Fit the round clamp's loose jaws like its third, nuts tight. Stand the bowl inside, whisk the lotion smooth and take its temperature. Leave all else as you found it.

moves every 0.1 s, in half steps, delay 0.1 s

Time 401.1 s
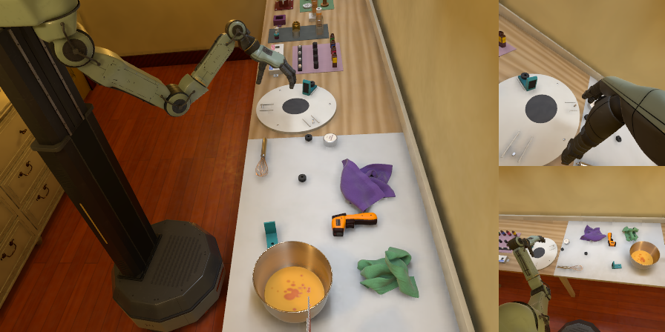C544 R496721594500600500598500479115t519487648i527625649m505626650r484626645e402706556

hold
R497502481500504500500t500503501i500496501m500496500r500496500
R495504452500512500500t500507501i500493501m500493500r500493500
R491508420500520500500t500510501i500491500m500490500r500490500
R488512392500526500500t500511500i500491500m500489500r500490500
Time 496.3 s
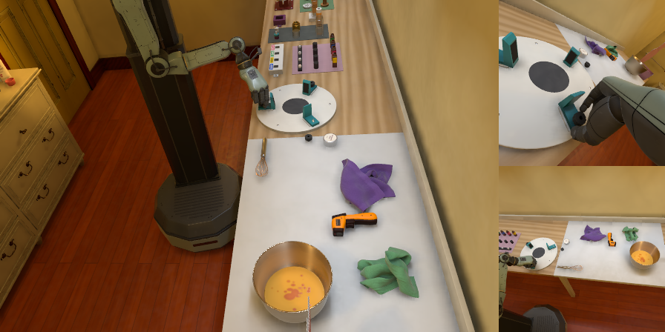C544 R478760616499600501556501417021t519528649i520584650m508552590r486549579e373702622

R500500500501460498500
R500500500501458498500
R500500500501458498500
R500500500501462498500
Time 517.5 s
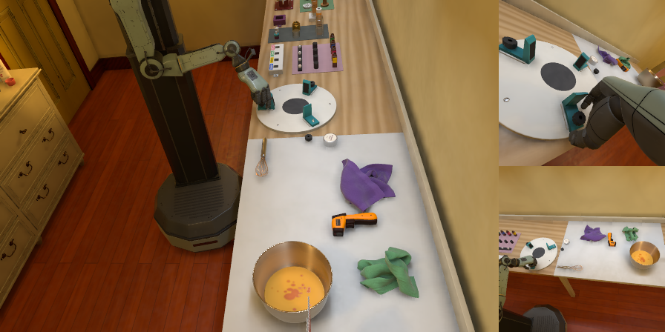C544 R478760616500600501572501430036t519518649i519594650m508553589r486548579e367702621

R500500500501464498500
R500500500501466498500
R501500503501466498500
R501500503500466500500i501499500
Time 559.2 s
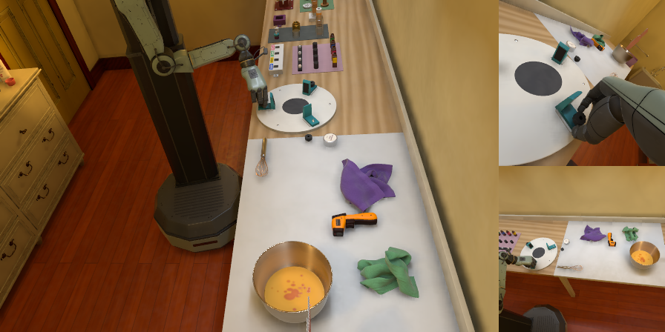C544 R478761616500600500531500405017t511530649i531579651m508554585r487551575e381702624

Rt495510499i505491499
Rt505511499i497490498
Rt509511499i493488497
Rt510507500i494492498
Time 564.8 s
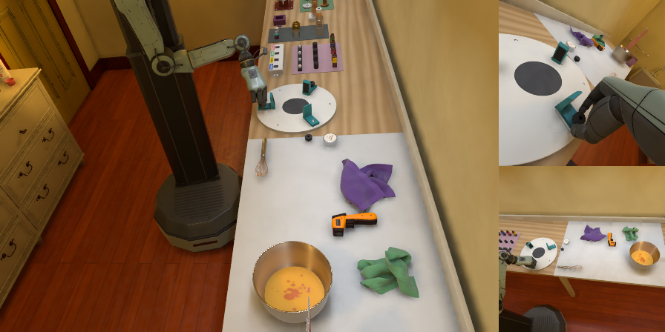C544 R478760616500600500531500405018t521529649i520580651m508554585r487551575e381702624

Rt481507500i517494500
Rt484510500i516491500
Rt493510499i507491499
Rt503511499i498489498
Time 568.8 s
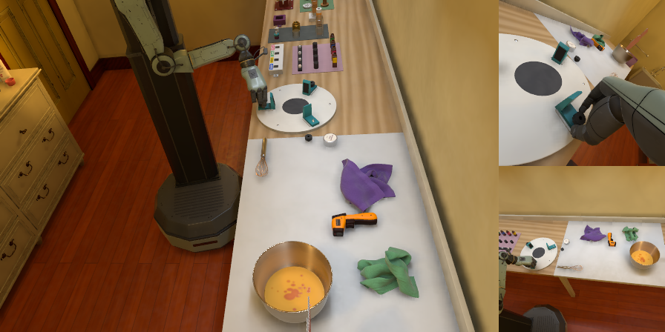C544 R478761616500600500531500405019t517529649i524581650m508554585r487551575e381702624

Rt486510500i514490500
Rt495510500i505490500
Rt505511499i497490498
Rt510512499i493488497
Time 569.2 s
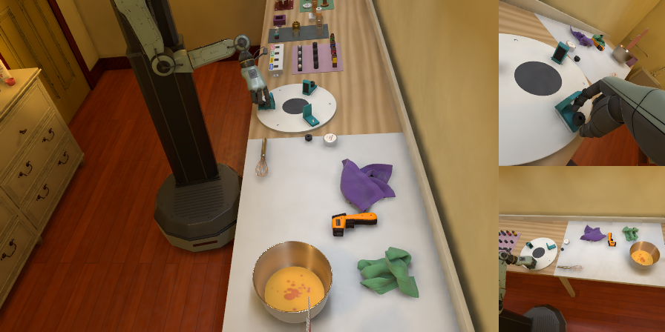C544 R478761616500600500531500405003t501540649i539570650m508554585r487551575e381702624

Rt510507500i494492498
Rt510506500i494493498
Rt511505499i494493497
Rt512505498i493493496
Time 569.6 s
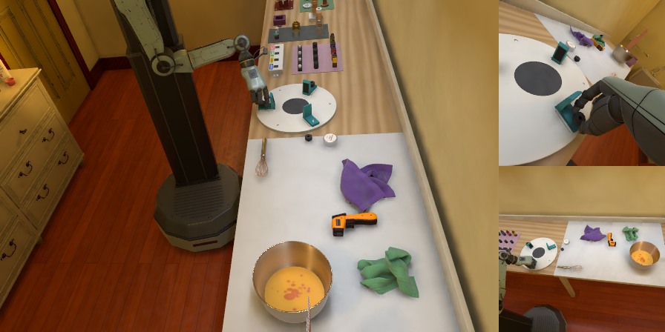C544 R478760616500600500531500405002t505540649i536570651m508554585r487551575e381702624

Rt513506498i492493496
Rt513507498i491493497
Rt514509498i492492497
Rt513511497i494490497
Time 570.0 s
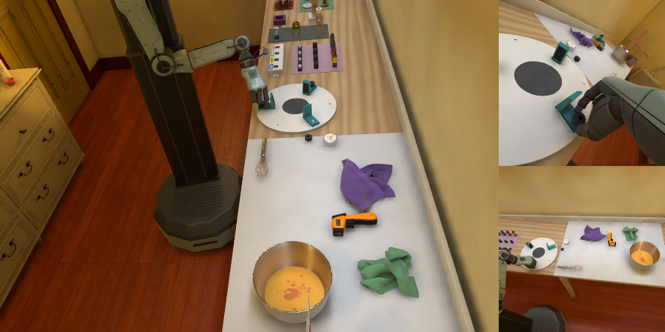C544 R478761615500600500531500405011t512535649i527575651m508554585r487551575e381702624

hold
Rt504499499i497501500
Rt502496500i498503500
Rt501496500i498505500
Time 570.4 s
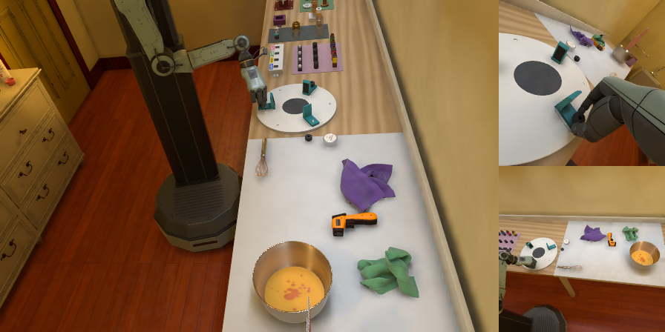C544 R478761615500600500531500405014t520532649i521578651m508554585r487551575e381702624

Rt496497500i503503500
Rt488500500i511500500
Rt482506500i517494500
Rt483510499i516491499
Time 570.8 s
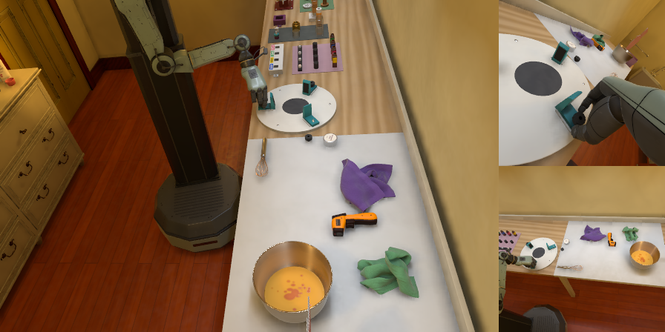C544 R478760616500600500531500405017t510531649i531579651m508554585r487551575e381702624

Rt491510499i508491499
Rt501510499i499490498
Rt508511500i494489498
Rt509511499i493489497
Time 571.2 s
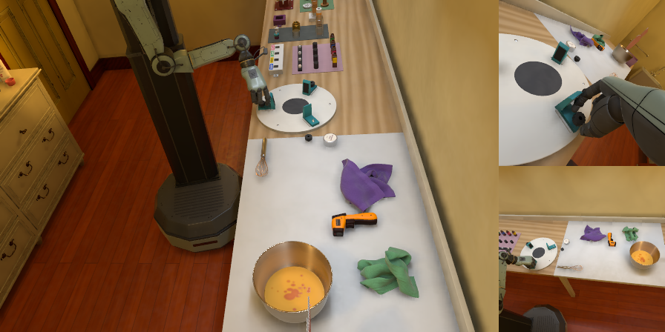C544 R478761616500600500531500405001t502541648i538569650m508554585r487551575e381702624

Rt510506500i494492498
Rt511506499i495493497
Rt512505499i494493497
Rt513506498i493493496
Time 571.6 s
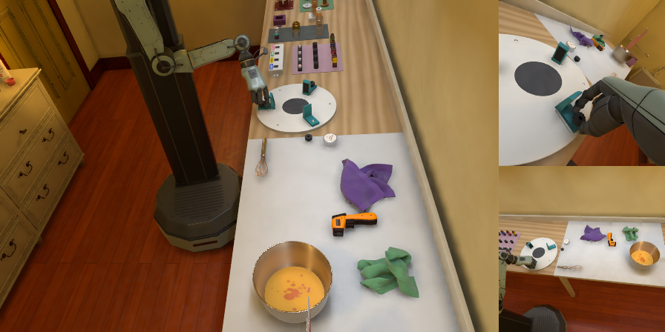C544 R478760616500600500531500405003t505540649i536571651m508554585r487551575e381702624

Rt513507498i491493497
Rt513508498i491492497
Rt513510497i493491497
Rt511511497i495490497
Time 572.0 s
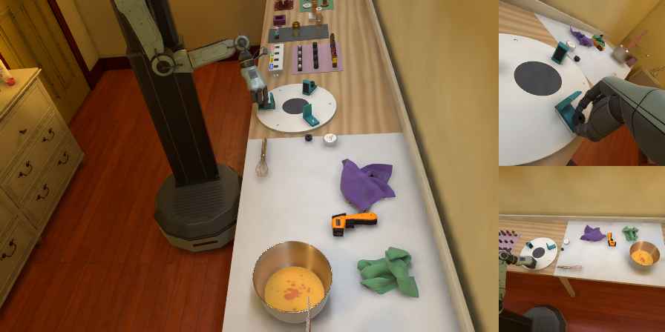C544 R478761615500600500531500405011t514534649i525576651m508554585r487551575e381702624

Rt509512497
Rt504498500i498503500
Rt502495500i499505500
Rt499495500i501504500
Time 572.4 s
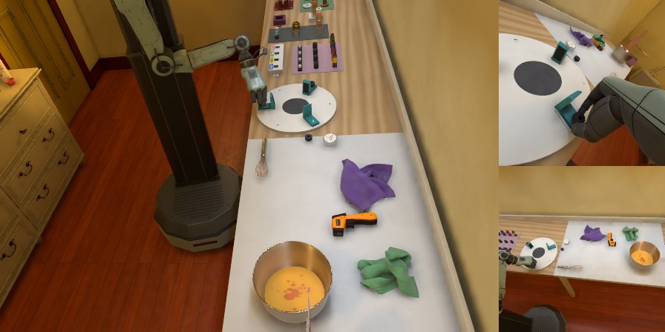C544 R478761616500600500531500405014t521532649i520578651m508554585r487551575e381702624

Rt491498500i507501500
Rt484504500i515497500
Rt481509500i517492500
Rt488510499i512491499
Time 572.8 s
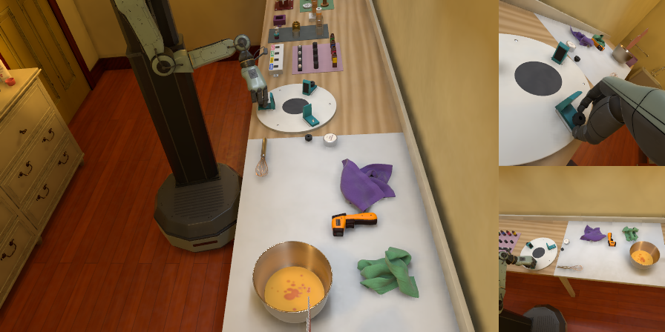C544 R478761616500600500531500405014t506533649i535577651m508554585r487551575e381702624

Rt497510499i503490499
Rt506511499i496489498
Rt509511499i493489497
Rt510506500i494492498
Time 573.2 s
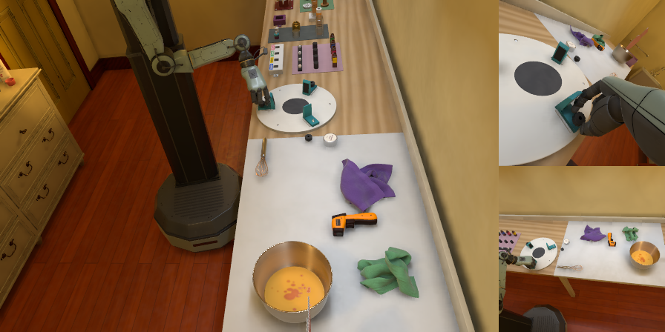C544 R478761616500600500531500405000t503542648i537568650m508554585r487551575e381702624

Ri495493498
Rt510505500i494493497
Rt511505499i494494497
Rt512505499i494494497
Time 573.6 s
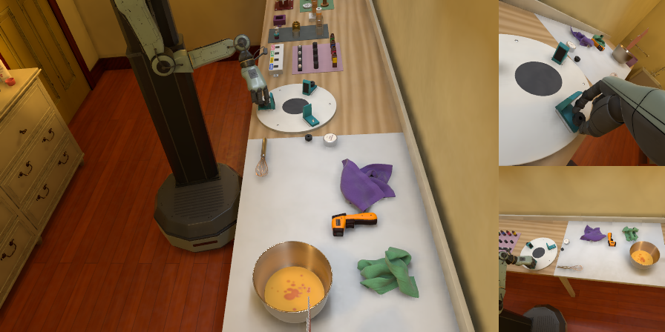C544 R478761616500600500531500405003t504540649i535570651m508554585r487551575e381702624

Rt513506499i494493497
Rt513507499i494493497
Rt511508498i494492497
Rt510509498
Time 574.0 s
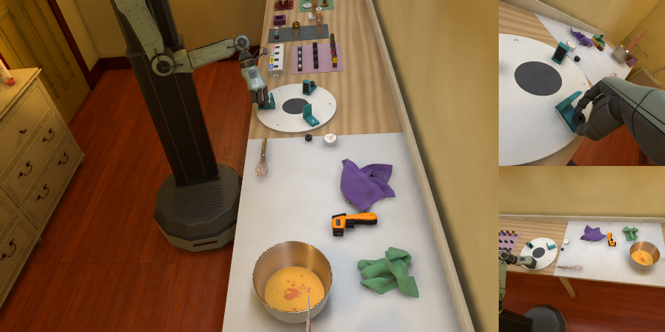C544 R478761616500600500531500405009t511536649i529575651m508554585r487551575e381702624

Rt503498500i499502500
Rt501495500i501504500
Rt500495500i502505500
Rt496498500i504502500
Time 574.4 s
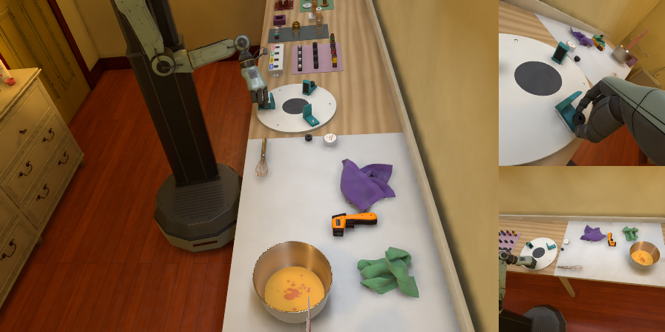C544 R478761616500600500531500405016t512531649i529579651m508554585r487551575e381702624

Rt492503500i507498500
Rt490507500i510494500
Rt491508500i508493500
Rt497508500i503492499
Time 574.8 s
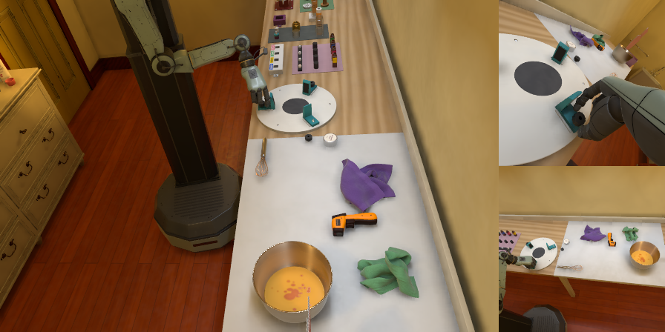C544 R478761616500600500531500405009t501536649i539574651m508554585r487551575e381702624

Rt505509500i497490498
Rt510511499i493489497
Rt511507500
hold
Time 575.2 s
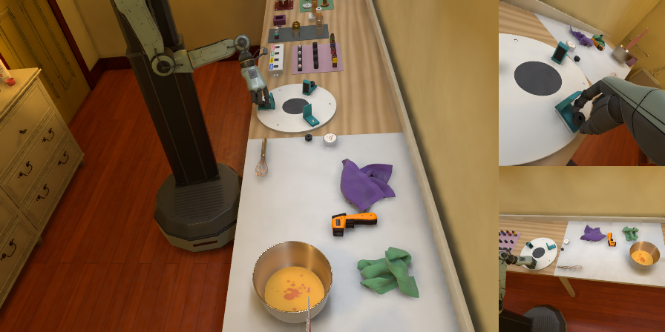C544 R478761616500600500531500405000t503542649i537569650m508554585r487551575e381702624

hold
Rt509506500
Ri495493497
Rt510506499
hold
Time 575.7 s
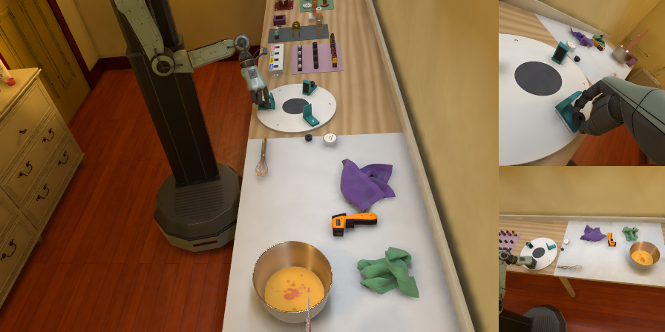C544 R478761616500600500531500405001t503541649i536570650m508554585r487551575e381702624

hold
Rt510506500
Rt508508499i496491497
Rt505504500i498496498
Rt500498501i501502500
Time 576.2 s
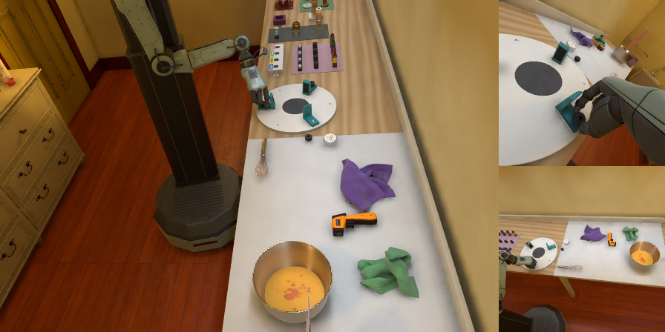C544 R478761616500600500531500405002t503541648i535570650m508554585r487551575e381702624

Rt498495500i503504500
Rt501493500i500506500
Rt507492500i494507500
Rt513492500i488507500
Rt515494500i487505500
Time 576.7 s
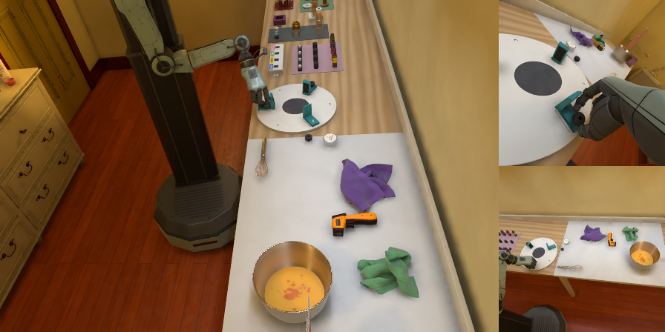C544 R478760616500600500531500405013t507533648i533578650m508554585r487551575e381702624

Rt498501500i502499500
Rt500501500i500501500m500499503r500499503
Rt504500500i496502500m500499505r500498504
Rt507504500i491501500r500498504
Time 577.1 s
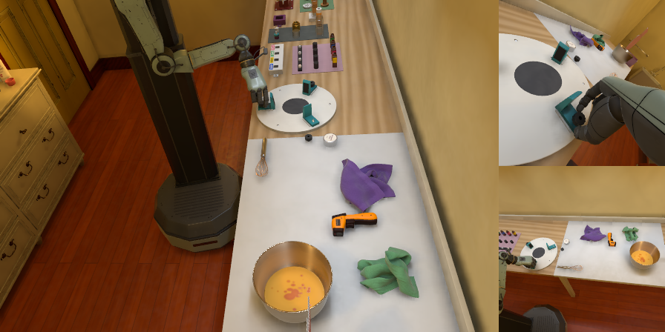C544 R478761616500600500531500405016t513531649i528580650m508553586r487550577e381702624

Rt505506500i495496500
hold
Rt501500500i500494500
Rt501503499i500497499
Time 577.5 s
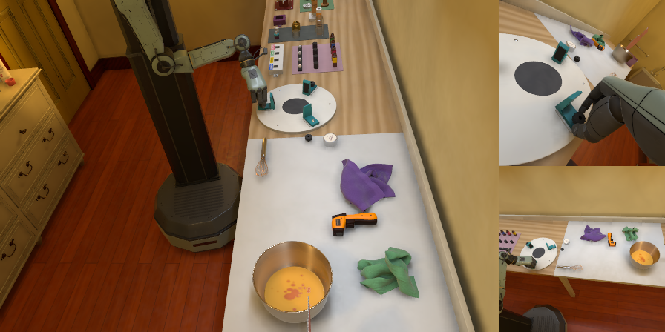C544 R478760616500600500531500405014t519532649i521578651m508553589r487548580e381702624

Rt502516496i502486496m500500498r500500498
Rt503528491i504476491m500499496r500500496
Rt504533488i505471488
Rm500500496r500500496
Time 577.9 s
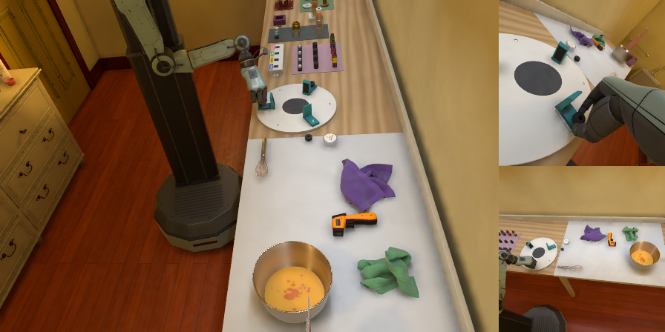C544 R478761616499600500531500405010t519535648i521576650m508552586r487548576e381702624

R500498500500510500500i505471489m500500496r500500497
R500498500500524500500m500500496r500500497
R500498500500530500500m500500496r500501497
R500498500500532500500
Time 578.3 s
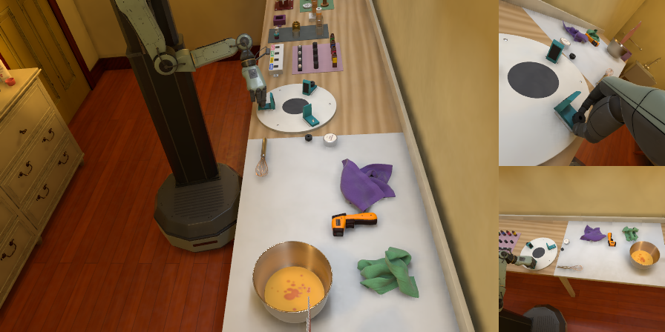C544 R478761616500600500517500401010t516535648i521576650m508552581r487549573e385701625

R498498499500532500500m500500496r500501497
R498498499500532500500
R498498499501532503500t509531489m500501497r500501497
R498498499501532503500
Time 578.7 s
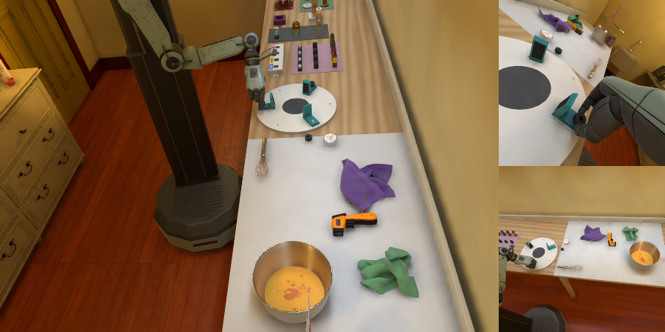C544 R478761616500600500493500400010t514535648i521576650m508553577r487550569e393699627

R497498501500534500500t511532489m500502498r500501498
R497498501500534500500
R497498501502532501500
R497498501502532501500t513532489r499501500
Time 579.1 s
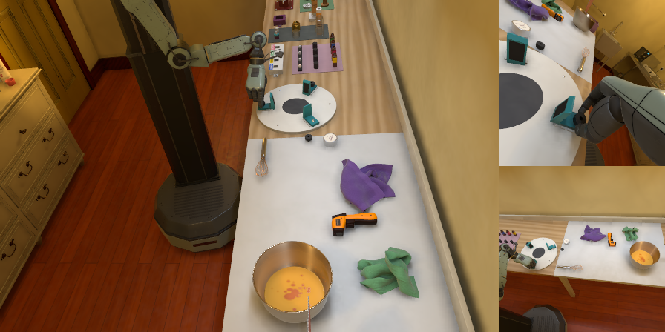C544 R478761616500600500469500405010t513536648i521576650m508555575r487551567e400697628

R497498501499524502500
hold
Rt515532489
hold
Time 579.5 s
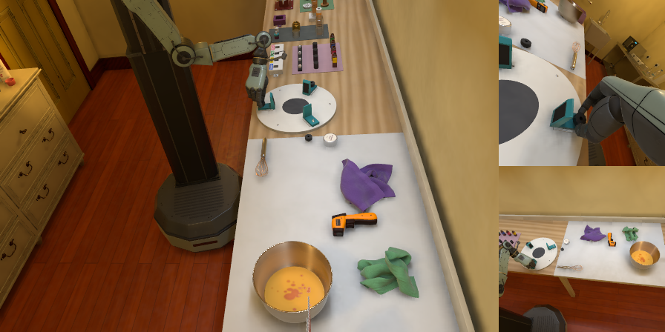C544 R478761616499600499460499409010t512535648i521576650m508555575r486552568e403696629

Rt514529491i504475491
Rt507513497i502488497
Rt499500500i500501500
hold
Rt500499500
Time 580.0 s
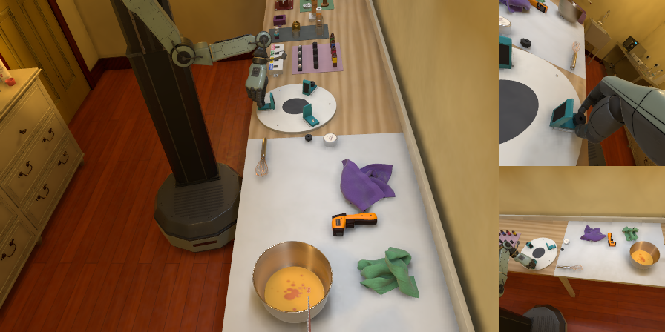C544 R478761616499600500459499409013t511534648i521578650m508555575r486552568e403696629

Ri499500500
Rt501498500i500501500
Rt502494500i499505500m500499502r500499502
Rt505492500i499509499m500496505r500498506
Rt505495500m500498509r501497508
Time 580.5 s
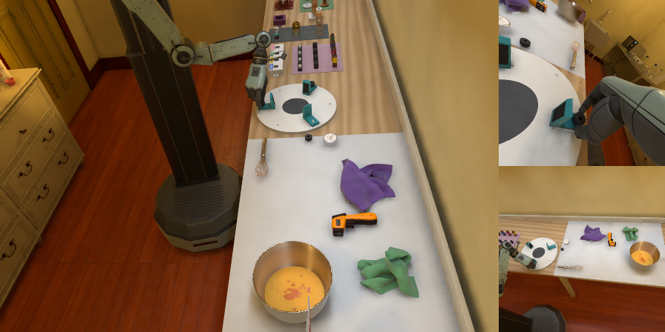C544 R478760616499600500459499409021t514528648i520583650m508553578r486550570e403696629

Rt505498500i500503500m500499509r501498508
Rm499501507r501499506
Ri500498501m499501505
R500490500500488500500m500500503r500500502
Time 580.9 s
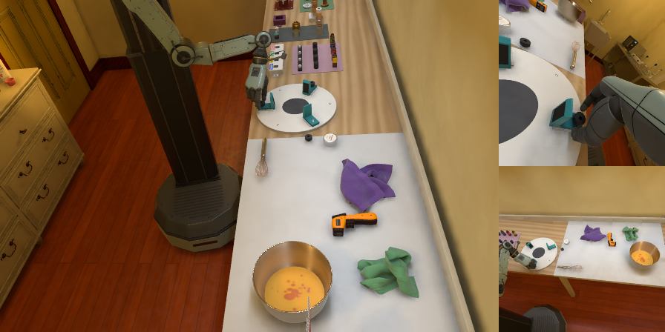C544 R478760616499600500459500409024t518526648i520587650m508552587r487548578e403696629

R500476500500472500500m500500502
R498466499500460500500
R498458499501454498500i500501500m500501501
R499458482501452498500t501496501i500504500
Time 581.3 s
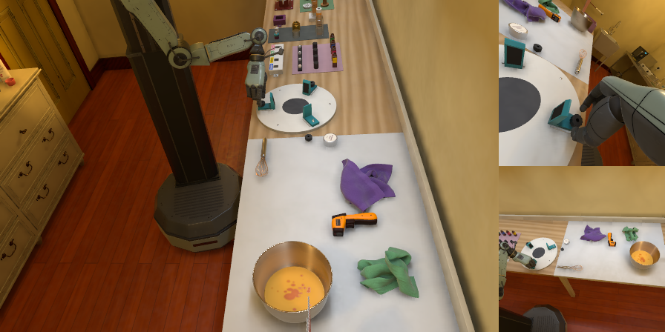C544 R478755616499600500481500402023t519526648i520586650m508552589r487548579e395699627

R499462456500454500500
R498466425500454500500
R497466401500454500500t500499500
R497466392499456497500
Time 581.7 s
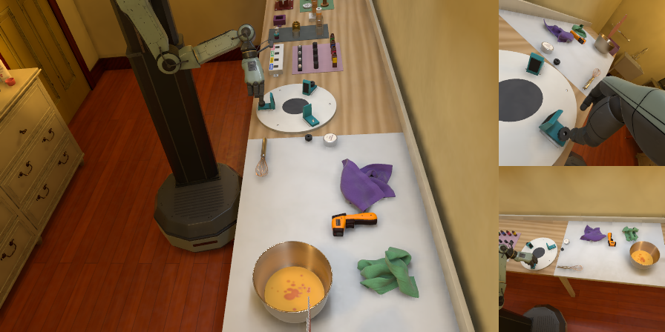C544 R478746604499600501517501401029t519523649i520590650m508553590r487548579e383701623

R496466394499458497500
R495468397498460499500
R497470403498460499500
R497474411499464497500
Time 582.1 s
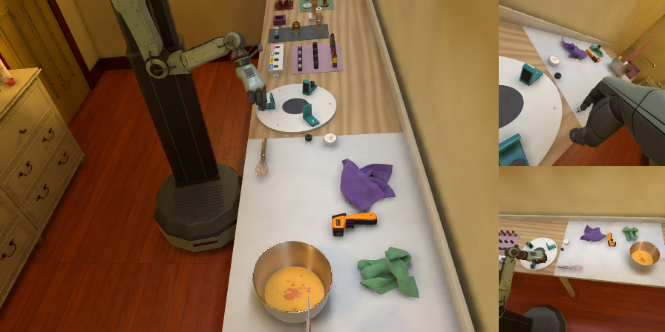C544 R477739581499600501548501412029t519523649i520590650m508553590r487548580e377702620

R499478428499472497500
R499486452498482499500
R499494478498492499500
R500498496
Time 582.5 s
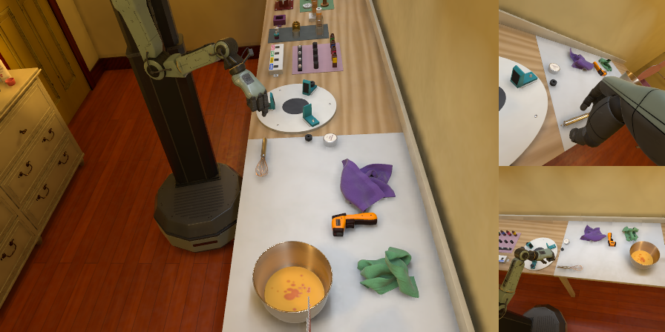C544 R477735567500600501563501423029t519523649i520590650m508553590r487548580e378702618

hold
hold
B501500500
B505500500
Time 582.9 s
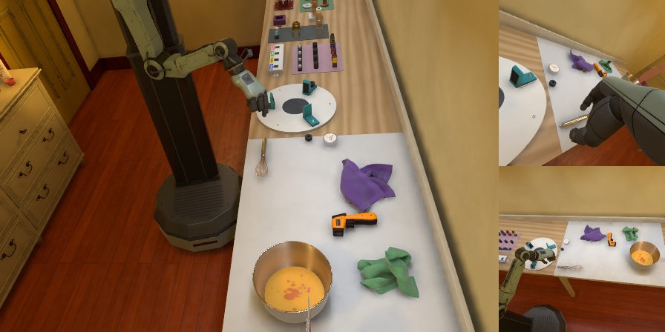C544 R477735567500600500563500423029t519523649i520590650m508553590r487548580e378702618

B512500500
B520500500
B526500500
B532500501
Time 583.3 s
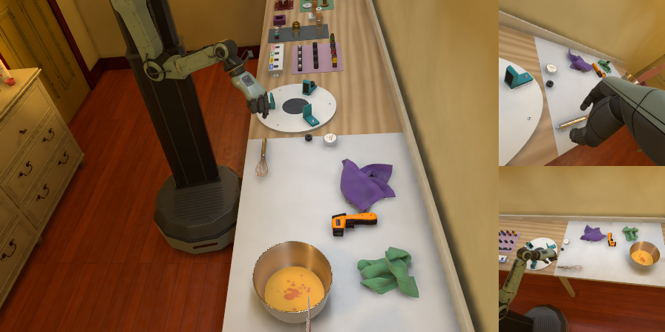C544 R478734561500600500563500423029t519523649i520590650m508553590r487548580e379702610

B539500501
B545500500
B549500500
B553500500
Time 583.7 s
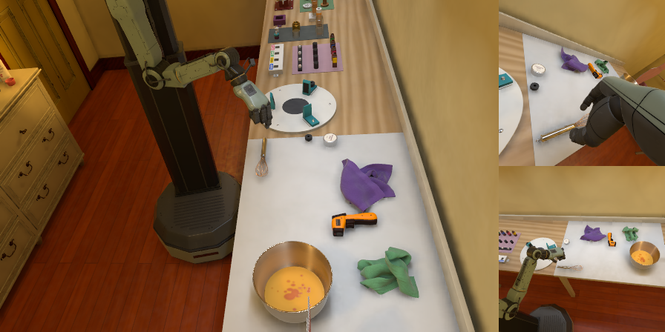C544 R480735543500600500563500423029t519523649i520590650m508553590r487548580e381702591

B556500501
B559500501
B562500500
B563500500
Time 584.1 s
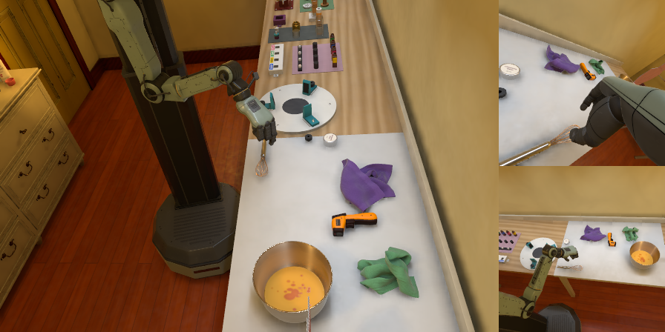C544 R484735515500600500563500423029t519523649i520590650m508553590r487548580e385702565

B563500500
B563500500
B562500500
B559500501
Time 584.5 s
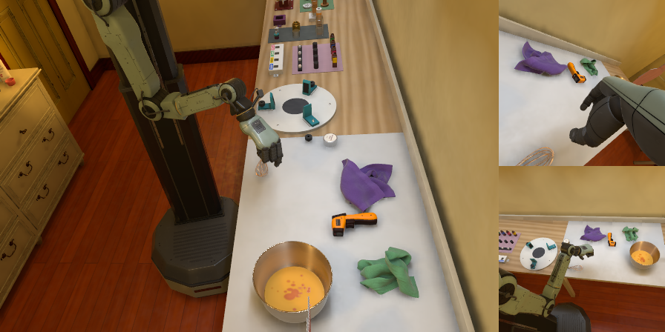C544 R487735490500600500563500423029t519523649i520590650m508553590r487548580e388702538

B556500501
B553500500
B549500500
B544500500
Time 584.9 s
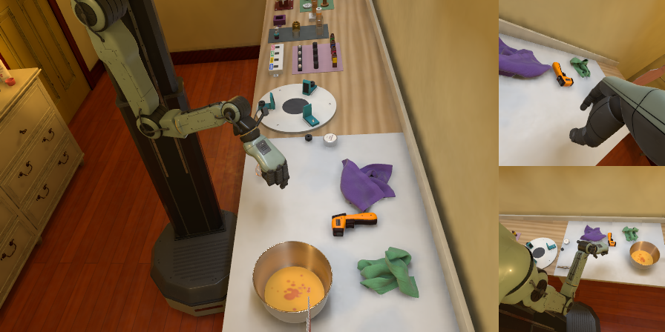C544 R491735466500600500564500423029t519523649i520590650m508553590r487548580e391702514

B538500500
B532500500
B526500500
B519500500
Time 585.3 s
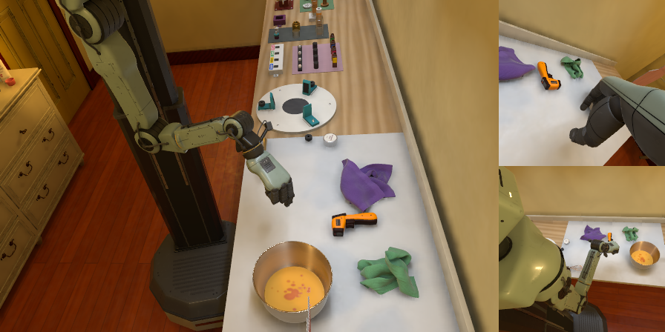C544 R493735450500600500564500423029t519523649i520590650m508553590r487548580e393702500

B512500500
B505500500
B502500503
B502500508
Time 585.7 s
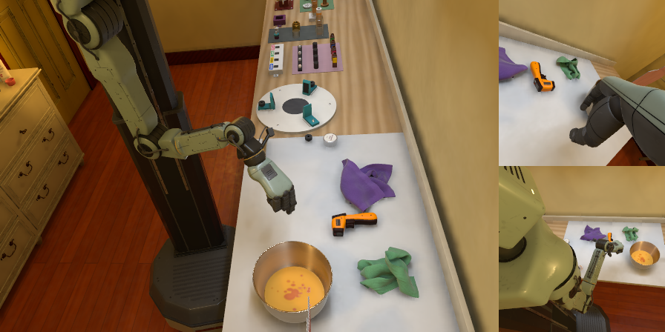C544 R494735446500600500564500423029t519523649i520590650m508553590r487548580e394702496

B504500514
B506500520
B508500526
B510500532
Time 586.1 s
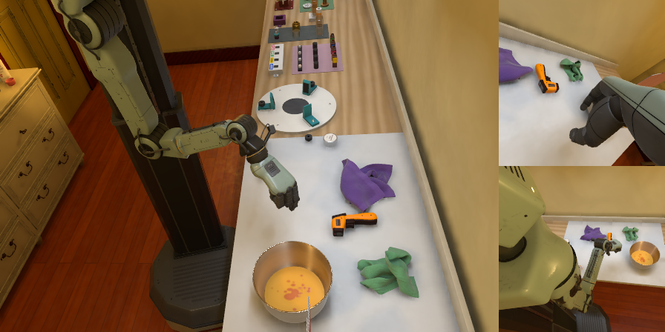C544 R497735449500600500567500426029t519523649i520590650m508553590r487548580e396702495

R501500503 B511500537
B512501542
B514501547
B516501551
